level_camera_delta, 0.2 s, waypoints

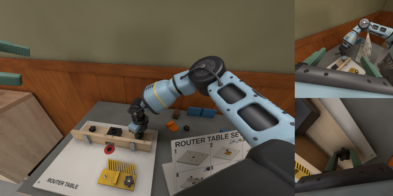R -44 536 391, 0 100 0, 59 0 81, 37. L -263 69 222, 74 40 53, 49 21 -84, 110. Base. Camera 594, 0 57 82, 100 0 0

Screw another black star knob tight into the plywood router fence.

R502501501501558499497 L500500500 B500500500
